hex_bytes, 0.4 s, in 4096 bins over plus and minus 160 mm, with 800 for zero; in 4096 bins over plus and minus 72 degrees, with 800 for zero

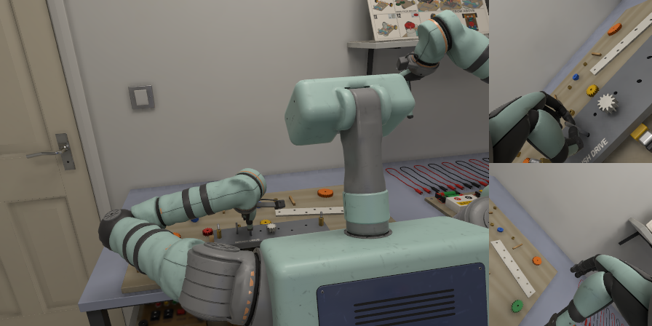R 375 194 820, 0 100 0, -14 0 99, 81, tips 13 -10 103, 18 89 104, 3 90 105. L -15 478 771, -1 100 9, 12 9 -99, 0, tips 15 -31 90, 16 -45 91, 5 -37 55. Base. Camera 1382, -2 36 93, 100 6 0

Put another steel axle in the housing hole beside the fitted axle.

800800800800800800000800800800800800800800800800800807826800800800FFF800800800800800800800800800800800800
